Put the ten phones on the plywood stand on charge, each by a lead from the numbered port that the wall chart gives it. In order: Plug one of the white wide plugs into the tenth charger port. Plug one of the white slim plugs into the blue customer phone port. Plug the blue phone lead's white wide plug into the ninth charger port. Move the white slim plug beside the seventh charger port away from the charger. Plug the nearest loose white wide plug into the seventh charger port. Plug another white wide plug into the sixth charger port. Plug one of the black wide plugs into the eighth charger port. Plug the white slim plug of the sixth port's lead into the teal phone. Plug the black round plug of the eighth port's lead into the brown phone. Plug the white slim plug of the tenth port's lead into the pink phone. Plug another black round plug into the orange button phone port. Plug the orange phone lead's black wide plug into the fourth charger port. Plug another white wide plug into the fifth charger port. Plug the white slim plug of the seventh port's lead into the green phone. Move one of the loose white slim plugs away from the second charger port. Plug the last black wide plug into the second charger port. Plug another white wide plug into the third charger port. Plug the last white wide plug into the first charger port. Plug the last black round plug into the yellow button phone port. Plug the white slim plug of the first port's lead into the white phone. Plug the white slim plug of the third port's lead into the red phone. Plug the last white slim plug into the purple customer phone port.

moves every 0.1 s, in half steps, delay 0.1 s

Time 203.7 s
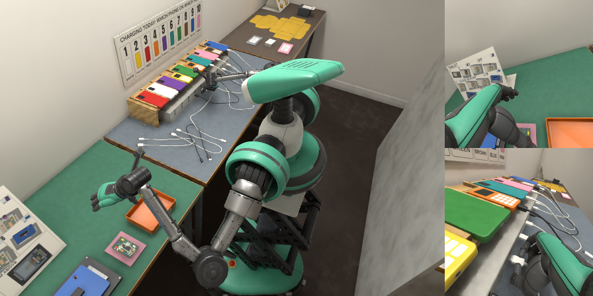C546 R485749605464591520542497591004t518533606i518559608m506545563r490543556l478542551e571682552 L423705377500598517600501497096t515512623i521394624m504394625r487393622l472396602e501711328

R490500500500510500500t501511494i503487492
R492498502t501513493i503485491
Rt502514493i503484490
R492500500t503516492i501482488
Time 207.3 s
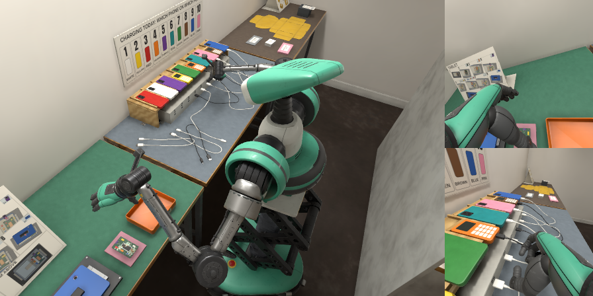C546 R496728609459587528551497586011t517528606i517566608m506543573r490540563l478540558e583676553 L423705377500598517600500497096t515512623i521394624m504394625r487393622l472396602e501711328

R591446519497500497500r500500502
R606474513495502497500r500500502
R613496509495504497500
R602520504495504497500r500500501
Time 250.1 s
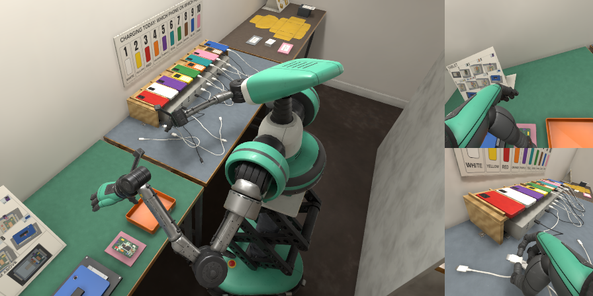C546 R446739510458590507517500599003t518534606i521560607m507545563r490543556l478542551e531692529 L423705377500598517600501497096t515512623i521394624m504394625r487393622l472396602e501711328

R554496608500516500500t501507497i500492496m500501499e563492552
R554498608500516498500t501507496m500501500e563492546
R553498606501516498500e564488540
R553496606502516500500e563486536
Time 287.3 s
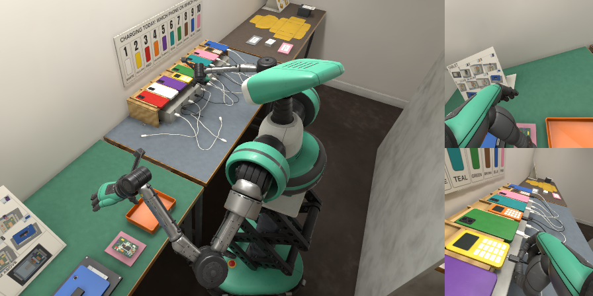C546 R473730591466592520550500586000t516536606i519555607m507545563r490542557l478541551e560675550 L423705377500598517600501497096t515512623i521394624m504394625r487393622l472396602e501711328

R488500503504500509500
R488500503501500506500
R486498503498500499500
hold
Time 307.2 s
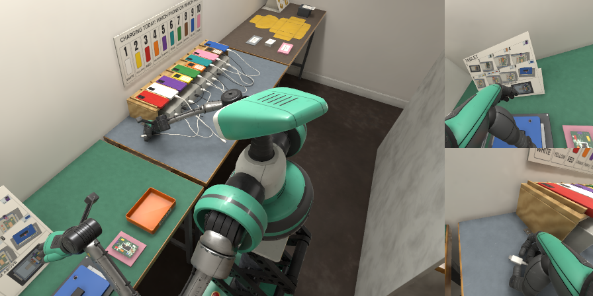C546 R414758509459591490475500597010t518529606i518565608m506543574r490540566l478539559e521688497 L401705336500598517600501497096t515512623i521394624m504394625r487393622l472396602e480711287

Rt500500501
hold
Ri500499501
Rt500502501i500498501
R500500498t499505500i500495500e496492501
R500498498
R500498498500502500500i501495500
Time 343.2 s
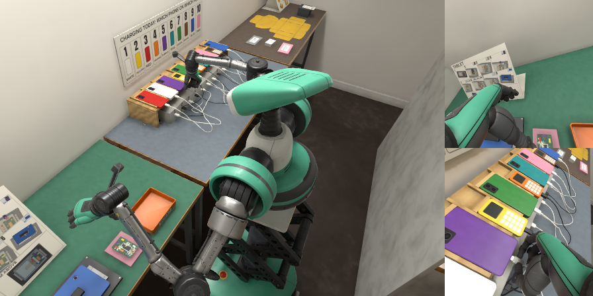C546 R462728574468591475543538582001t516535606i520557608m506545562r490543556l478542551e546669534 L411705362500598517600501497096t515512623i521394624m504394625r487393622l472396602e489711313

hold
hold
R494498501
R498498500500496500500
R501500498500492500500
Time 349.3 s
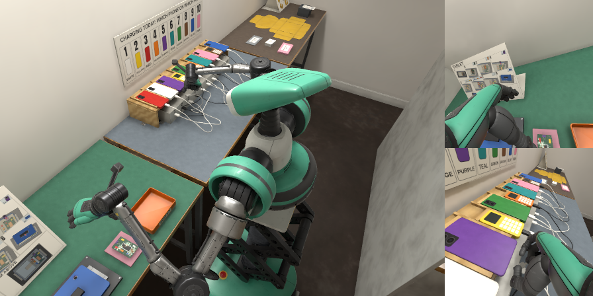C546 R462730575464593510545508589010t517530606i517565608m506544571r490540564l478539557e551669535 L411706362500598517600500497096t515512623i521394624m504394625r487393622l472396602e489711313

Rm500500501
Rr500500501
Rl500500501
hold
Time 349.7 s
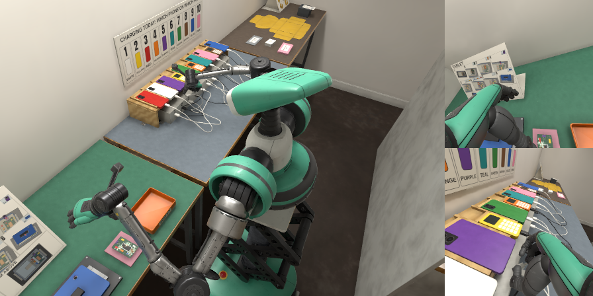C546 R462730574465592517545500589010t517529606i518565608m507544574r490541566l479539559e551669535 L411706362500598517600500497096t515512623i521394624m504394625r487393622l472396602e489711313

Rt500503500i500497500
Rt501505500i501495500
R502500500501500498500i501495500
Rt500503500i500495500
R500500500500500500500i500495500
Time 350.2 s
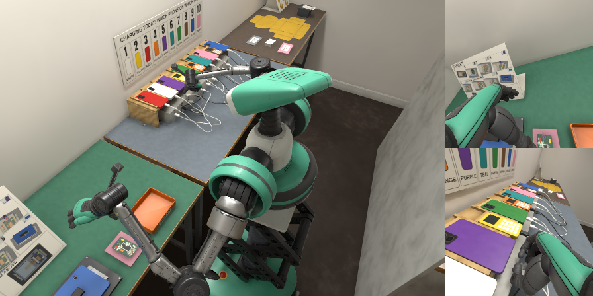C546 R462730574466592518545499589003t518534606i518560608m507544574r490541566l478539560e551669535 L411706362500598517600501497096t515512623i521394624m504394625r487393622l472396602e489711313

Rt500501500i501495500
Rt500502500i501495500
Rt500503500i501495500
Rt500503500
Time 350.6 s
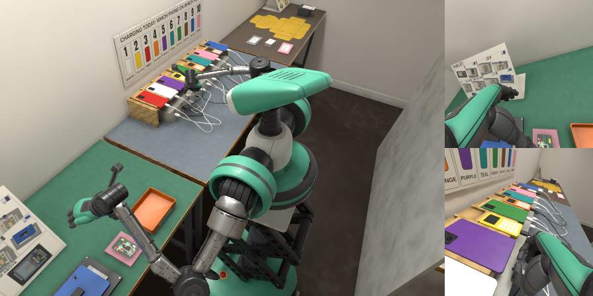C546 R462730574465592518545500589000t518536607i519554608m507544574r490541566l478539560e551669535 L411706362500598517600501497096t515512623i521394624m504394625r487393622l472396602e489711313

R498498500t500503500
R496498501t500504500
Rt500505500
R500500502t500502498i500498498
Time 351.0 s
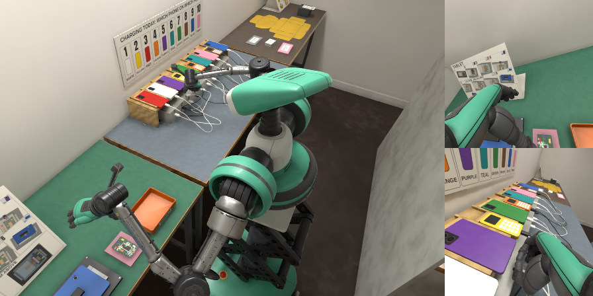C546 R462730574465592518545500589000t517539607i520552608m507544574r490541566l478539560e550669535 L411706362500598517600501497096t515512623i521394624m504394625r487393622l472396602e489711313

Rt500502498i500497498m500500498r500500498l501500498
Rm500500497r500500497l501500497
Rr500500498l501500498
Rt501499499i500502499m500500499
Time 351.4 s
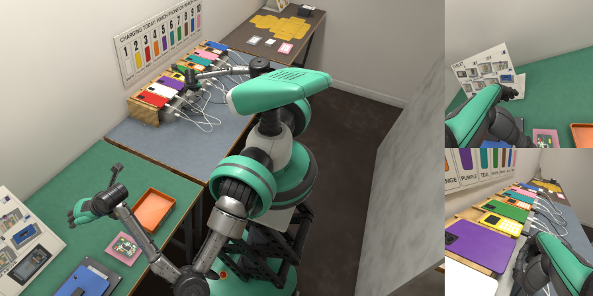C546 R462730575465592518545500589000t517540606i519551608m507544571r490540564l479539557e550669535 L411706362500598517600501497096t515512623i521394624m504394625r487393622l472396602e489711313

Rt500493501i499509500m500500502r500500502l500500502
Rt500490500i498514500
Rt500490501r500500502
Rm500500502l500500501
Rt500497500
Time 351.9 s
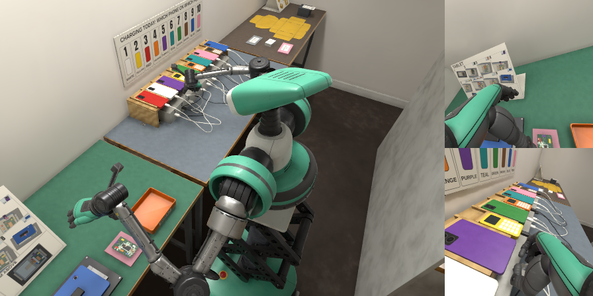C546 R462730575465592518545500589006t517532606i518562608m507544573r490540565l479539559e550669535 L411706362500598517600500497096t515512623i521394624m504394625r487393622l472396602e489711313

hold
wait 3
R501496498
R503492497
R509484496500498500500
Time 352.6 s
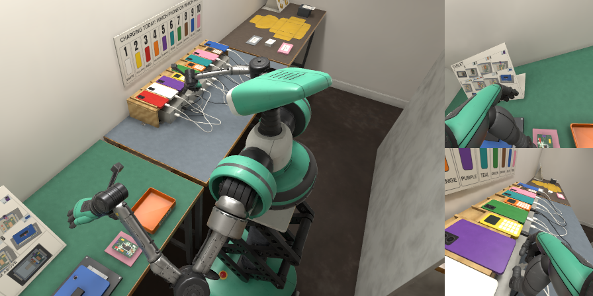C546 R462730574465592518545500589012t517528606i517566608m507544575r490540566l479539560e550669535 L411706362500598517600500497096t515512623i521394624m504394625r487393622l472396602e489711313

R517478492500494500500
R531470484500488500500
R544466479500480500500
R552468477500474500500
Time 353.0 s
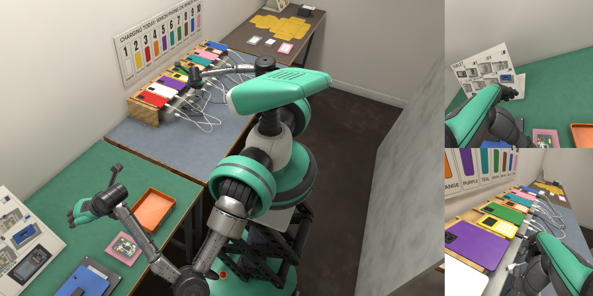C546 R466725572464592516541500591012t517528606i517566608m507544575r490540566l479539560e556667537 L410706362500598517600500497096t515512623i521394624m504394625r487393622l472396602e489711313

R550472477500474500500
R538480480498478500500
R526486487498484500500
R513494493
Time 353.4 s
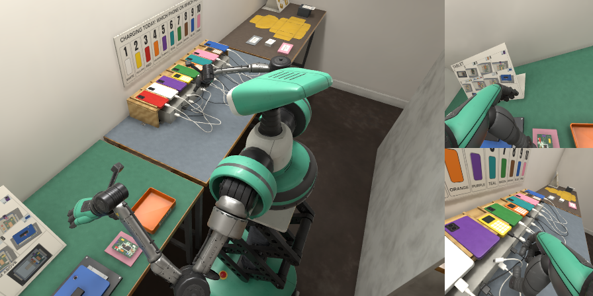C546 R476719567462592510524500597012t517528606i517566608m507544575r490540566l479539560e573667538 L411705362500598517600501497096t515512623i521394624m504394625r487393622l472396602e489711313

hold
hold
hold
hold
R497506505500496498500
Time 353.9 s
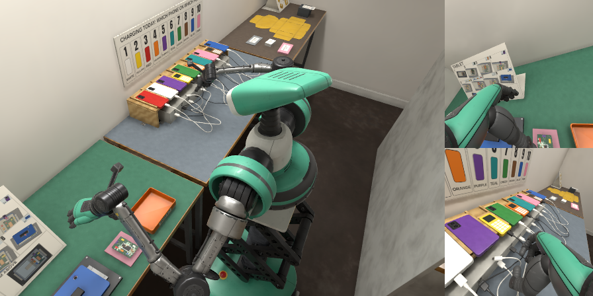C546 R477719566461592508521500598012t517528606i517566608m507544575r490540566l479539560e576667538 L411706362500598517600500497096t515512623i521394624m504394625r487393622l472396602e489711313

R492514508498492499500
R487526514494488500500
R480534519492484500500
R475542523492480500500
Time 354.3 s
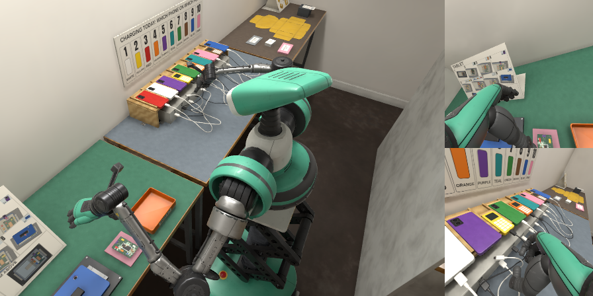C546 R476721567462592505517502599012t517528606i517566608m507544575r490540566l479539560e575668538 L411706362500598517600501497096t515512623i521394624m504394625r487393622l472396602e489711313

R471548524490478500500e478502501
R472546521492482500500
R475538516496488499500
R482534509498494500500
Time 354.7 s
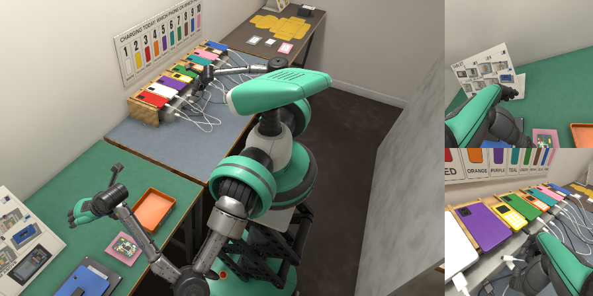C546 R470732573463592492501509600012t517528606i517566608m507544575r490540566l479539560e571669538 L411706362500598517600500497096t515512623i521394624m504394625r487393622l472396602e489711313

R487526505
R490520502500498500500
R494514501
R496510501500500500500
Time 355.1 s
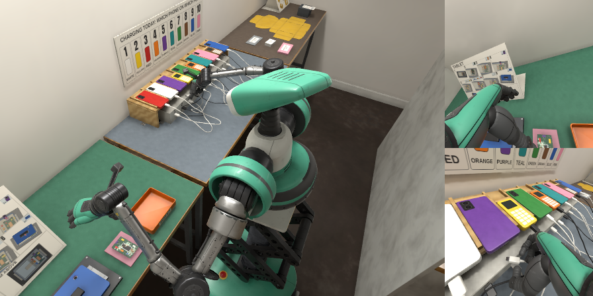C546 R466738574463592489498510599012t517528606i517566608m507544575r490540566l479539560e566671538 L411705362500598517600501497096t515512623i521394624m504394625r487393622l472396602e489711313

R498506500
R500504500
hold
Ri500501501
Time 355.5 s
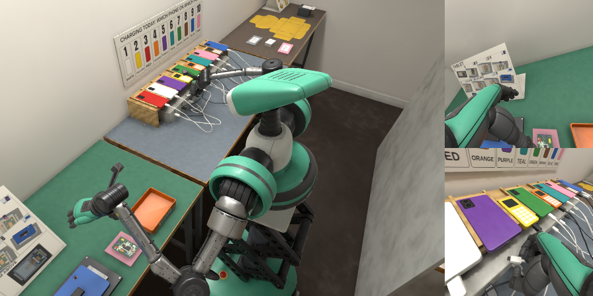C546 R466739574463592490498510599011t517528606i518565607m507544575r490540566l479539560e566671538 L411705362500598517600501497096t515512623i521394624m504394625r487393622l472396602e489711313

hold
Ri500502502
R498500500500498500500i499502502
R494498501500496500500
R494500501498496500500i499502502
R498504500
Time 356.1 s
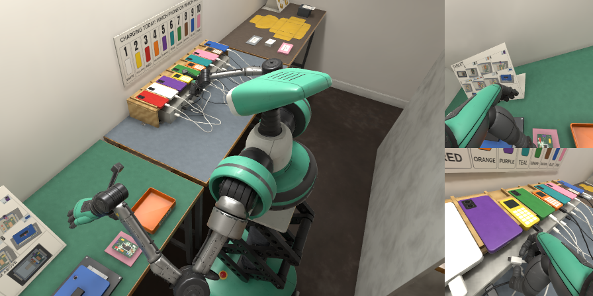C546 R465739574463592489496510599012t517528606i517565608m507544575r490540566l479539560e566671538 L411706362500598517600501497096t515512623i521394624m504394625r487393622l472396602e489711313

hold
hold
Rt500505500i500495500
Ri501495500
Ri501495500
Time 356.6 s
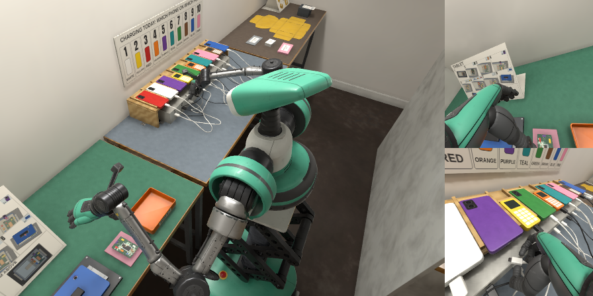C546 R465739574463592489495510599008t517530606i518563608m507544575r490540566l479539560e566671538 L411706362500598517600501497096t515512623i521394624m504394625r487393622l472396602e489711313

Rt500502500i500495500
Ri500496501
Rt500498499i500501500
Rt501505497i501496497m500500498r500500499l500500499
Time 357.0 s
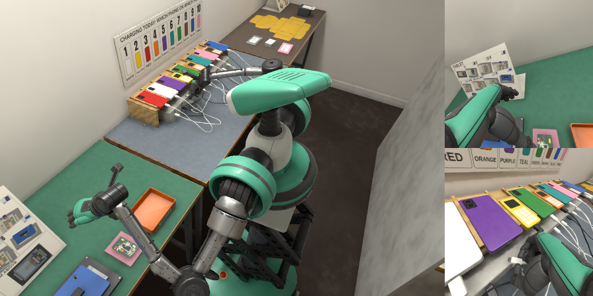C546 R465739574463592489495510599004t517532607i518558608m507544575r490540566l479539560e566671538 L411705362500598517600501497096t515512623i521394624m504394625r487393622l472396602e489711313

Rt501512493i502490493m500500497r500500497l501500497
Rt502516492i503486492m500500497
Rm500500497r500500497l501501497
Rt501516491i503484491m500500497r500500497l501500498
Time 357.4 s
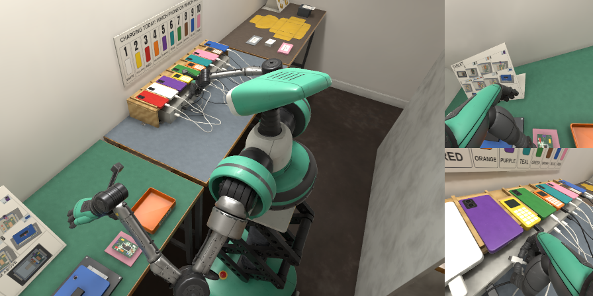C546 R465739574463592489495510599002t518534606i519558607m507544571r490540563l479539557e566671538 L411705362500598517600501497096t515512623i521394624m504394625r487393622l472396602e489711313

Rm500500497l500500498
Rt500517490m500500497r500500497l500500498
Rt500515491i502486492m500500497l500500498
Rt500513493i502488494m500500497r500501497l500501498
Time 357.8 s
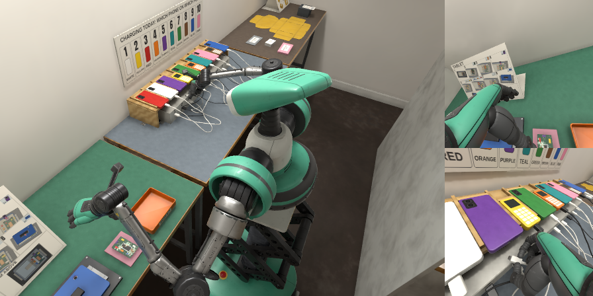C546 R465739574463592489495511599002t519534606i519557607m507544568r490540560l479540554e566671538 L411705362500598517600501497096t515512623i521394624m504394625r487393622l472396602e489711313

R502500500t499509495i500491496m500500497r500501497l500501498
Rt499508495i501492496m500500497l500501498
Rt500510494i502490494m500501498r500501498
Rt500512493i502488493m500501498l500501499
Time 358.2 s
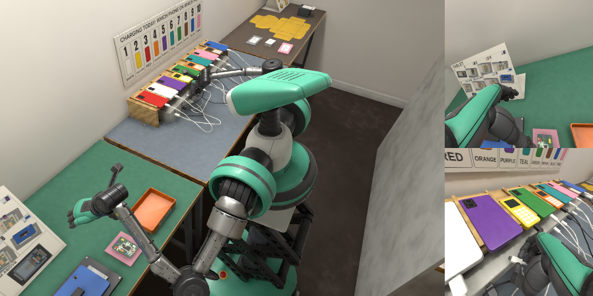C546 R466739574463592488495511599002t518534606i519557608m507544564r490541557l478541552e566671538 L411706362500598517600501497096t515512623i521394624m504394625r487393622l472396602e489711313

Rt500510495i502490495r500501499
Rt500509495i500491495r499502499
Rt500508496i497493496
hold
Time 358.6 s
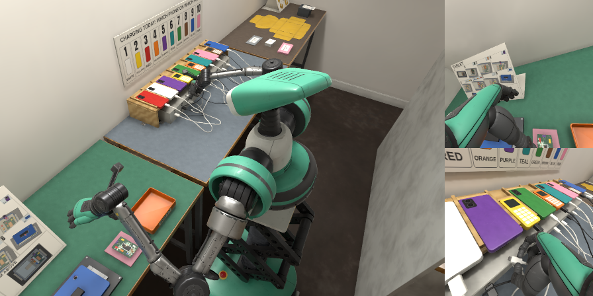C546 R466739574463592488495511599002t517534606i519557608m507545562r490543556l478542551e566671538 L411706362500598517600501497096t515512623i521394624m504394625r487393622l472396602e489711313

Rt501509495i502491495
Rt501508496i502492496
R500500500502502500500t501510494i502490494
R502496500502506501500t501507496i501492496
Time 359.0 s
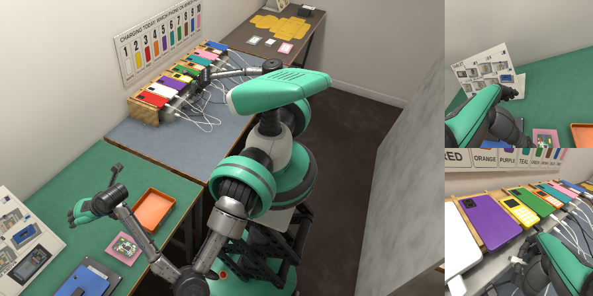C546 R466739574463592489496510599002t518534606i519557608m507545562r489543555l478542551e566671538 L411705362500598517600501497096t515512623i521394624m504394625r487393622l472396602e489711313

R505488497504516501500
R507478496509528502500
R504472493513538501500t501508495i501491495
R500470492516546500500t500510494i501490494e458488496
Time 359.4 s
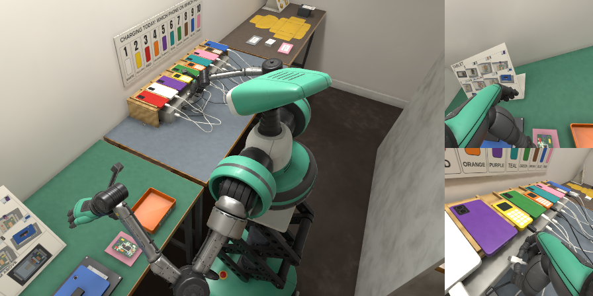C546 R467737574462592497507507600002t518534606i519557608m507545562r489543555l478542551e566671538 L411705362500598517600500497096t515512623i521394624m504394625r487393622l472396602e489711313

R494470491516548500500t501512494i502488493e445488493
R490472494516544500500t501514492i503487492e440490490
R491478498512534499500t501515491i503485491
R494486500508522498500t501517490i503484490
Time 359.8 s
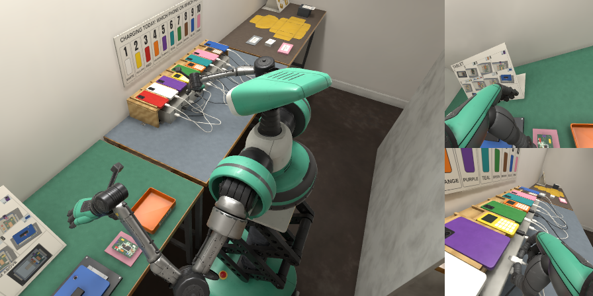C546 R466730573465591523542494590002t518534606i518557608m507545562r489543555l478542551e556668537 L410706362500599517600501497096t515512623i521394624m504394625r487393622l472396602e489711313

R496494501503512497500t501515491i503485491
Rt501511494i502489494
Rt500507496i501492496
hold
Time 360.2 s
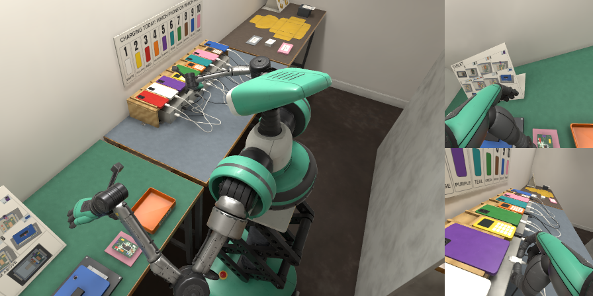C546 R465729574468591527549491587002t518534606i521557608m507545562r489543555l478542551e551668535 L411706362500598517600501497096t515512623i521394624m504394625r487393622l472396602e489711313

hold
hold
hold
R498500500500504502500
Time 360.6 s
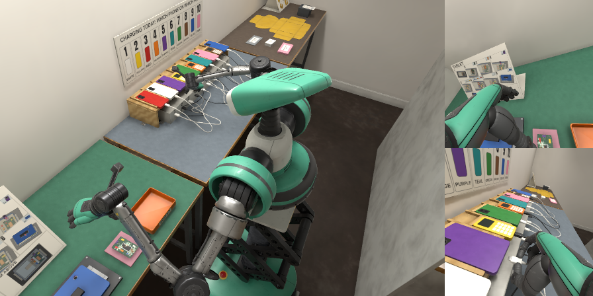C546 R465729574468591527549491587002t518534606i520557608m507545562r489543555l478542551e551668535 L411706362500598517600501497096t515512623i521394624m504394625r487393622l472396602e489711313

R496500501499508504500
R495498503
R493498506
R493498504
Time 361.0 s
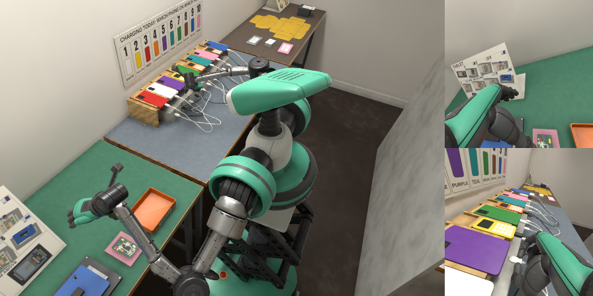C546 R464729574467590528552493585002t518534606i520557608m507545562r489543555l478542551e549668535 L411706362500598517600500497096t515512623i521394624m504394625r487393622l472396602e489711313

R493500504
hold
R496500501
R494500501t502509496i501490494
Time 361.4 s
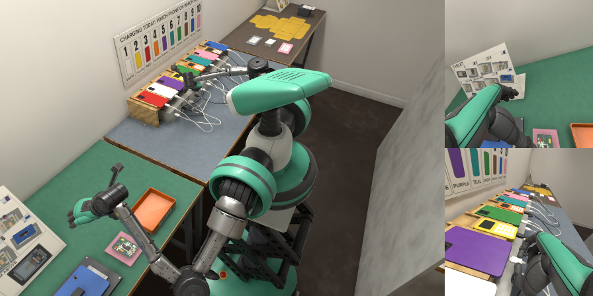C546 R463729575467590528552493585002t517534606i520557608m507545562r489543555l478542551e548669535 L411705362500598517600501497096t515512623i521394624m504394625r487393622l472396602e489711313

R492500502t502511495i501489493
R490500502500502500500t503513493i502487491
R491500504t503515492i503486491
R491500504t503516491i503485490
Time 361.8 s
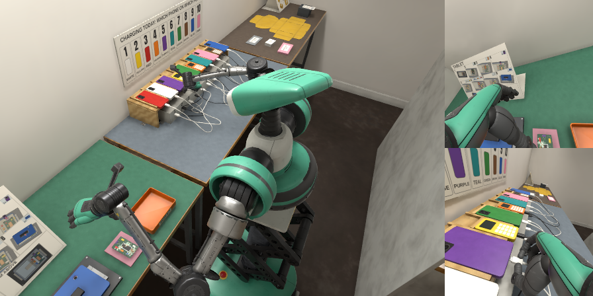C546 R462729575467590528553493584002t517534606i518557608m507545562r489543555l478542551e547669534 L411705362500598517600501497096t515512623i521394624m504394625r487393622l472396602e489711313

Rt504517490i504484489
hold
hold
hold
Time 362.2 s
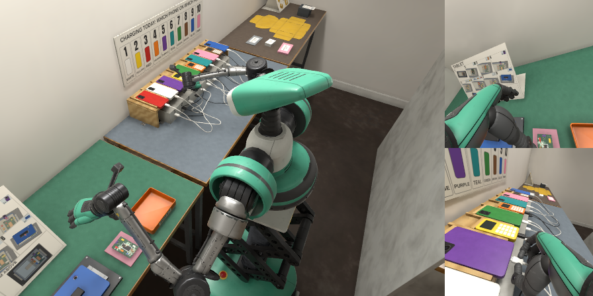C546 R462729575467590528553493584002t517534606i518557608m507545562r489543555l478542551e547669534 L411705362500598517600501497096t515512623i521394624m504394625r487393622l472396602e489711313

R493498504496500491500
R491498506493498487500
R491500506501496504500
R489504505509496520500
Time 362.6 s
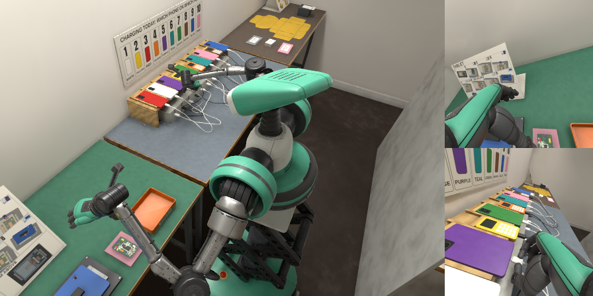C546 R462728575471592526552493585002t517534606i518557608m507545562r489543555l478542551e545669534 L411705362500598517600501497096t515512623i521394624m504394625r487393622l472396602e489711313

R489502507503498503500
R488498509491500482500
R487498507496500493500e478492493
R487500505505500513500
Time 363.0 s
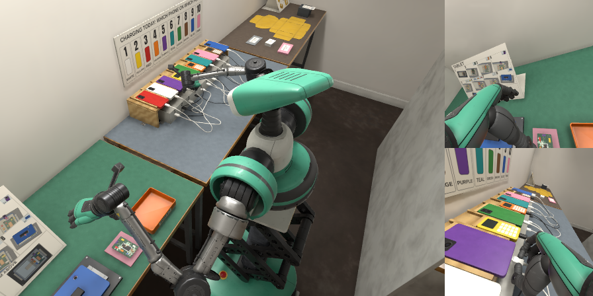C546 R462729575471592526551492586002t517534606i518557608m507545562r489543555l478542551e545669534 L411705362500598517600501497096t515512623i521394624m504394625r487393622l472396602e489711313

R489502507504500507500
R489498507496500491500
R489498505493500489500
hold
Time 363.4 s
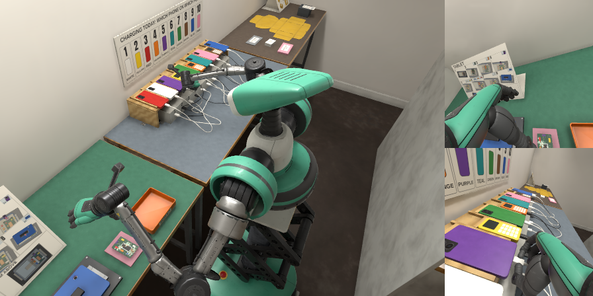C546 R461729576471592526551492585002t516534606i518557608m507545562r489543555l478542551e544669533 L411705362500598517600501497096t515512623i521394624m504394625r487393622l472396602e489711313

hold
hold
R491500504500496500500
R491500504500494500500
R489500507500492500500
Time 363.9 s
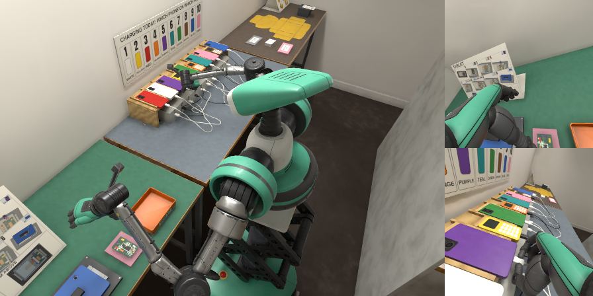C546 R461729576471592525550492586002t516534606i518557608m507545562r489543555l478542551e544669533 L411705362500598517600501497096t515512623i521394624m504394625r487393622l472396602e489711313

R489500505500492500500
hold
R491498504
hold
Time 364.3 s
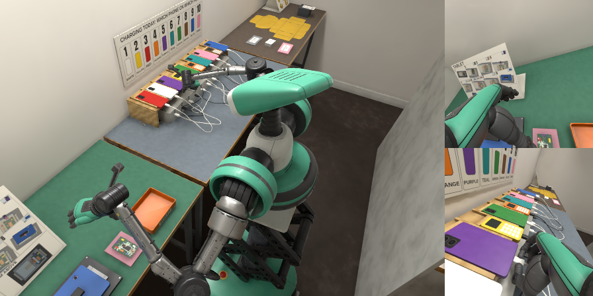C546 R461729576470592524546492588002t516534606i518557608m507545562r489543555l478542551e545668534 L411705362500598517600501497096t515512623i521394624m504394625r487393622l472396602e489711313

hold
R492500502t503509496i502491495
R496500501t500499500i500499500
R498500500i500501500
R500500500t500498500i500502500
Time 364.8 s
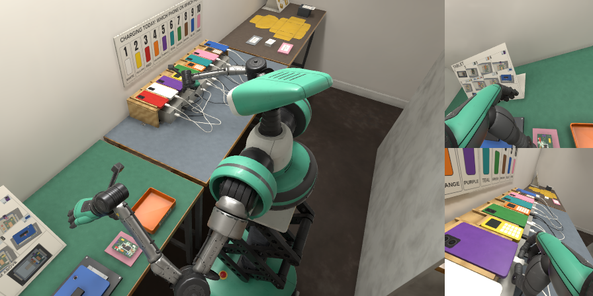C546 R461729576470592524546492588002t516534606i519557608m507545562r489543555l478542551e546668534 L411705362500598517600501497096t515512623i521394624m504394625r487393622l472396602e489711313

R502500500t500497500i500502499
R504498499t500497501i499502500
R505490497t500495501i499507500m500499504r500498504l500499503
R509480496t501498500i499506500m500498507
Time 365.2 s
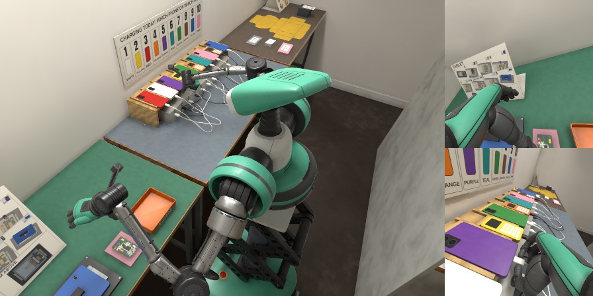C546 R461729576470592524546492588007t516531606i518560608m507545562r489543555l478542551e546668534 L410706362500598517600500497096t515512623i521394624m504394625r487393622l472396602e489711313

R518468491500494500500m499499509r500498507l501498506
R532456486500486500500r500500504l501499503
R554448476500476498500m500500505r500500504l500500503
R576446465500470498500m500500502l500500502e615488515
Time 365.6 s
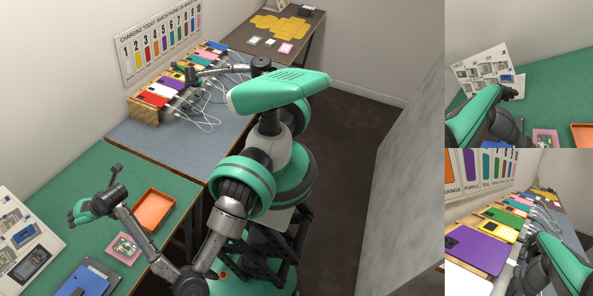C546 R465722574469592522542492591011t517528606i517566608m506543571r490541562l478540556e553666536 L410706362500598517600500497096t515512623i521394624m504394625r487393622l472396602e489711313

R594458456500468500500m500500502r500500502e633498506
R607474449500472500500r500500502
R608484446498474500500l501500501
R601488450498474499500r500499501
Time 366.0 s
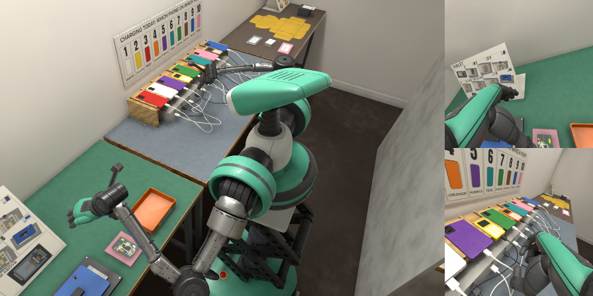C546 R484713565465592516521492597011t517528606i517566608m506543574r490541565l478540558e581666537 L411705362500598517600501497096t515512623i521394624m504394625r487393622l472396602e489711313

R575492463500478498500
R546494478500486498500l500499501
R520500489500492498500
R505500497
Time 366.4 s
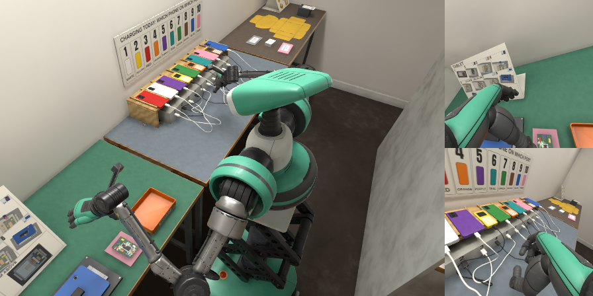C546 R500711556463592510506492599011t517528606i517566608m506543574r490540566l479539559e602672531 L411705362500598517600501497096t515512623i521394624m504394625r487393622l472396602e489711313

hold
R500500502498500500500
hold
hold
